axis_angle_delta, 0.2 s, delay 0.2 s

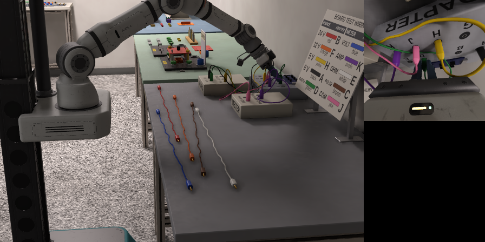R 849 199 73, 61 -17 -78, 27 96 0, 12. Base. Camera 218 -1826 590, 11 94 -32, 99 -12 -1

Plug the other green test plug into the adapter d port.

position: -0.1 0.0 0.1; rotation: -0.19 -0.98 0.00 0.5; gripper: 2.7
base: 0.0 0.0 0.0
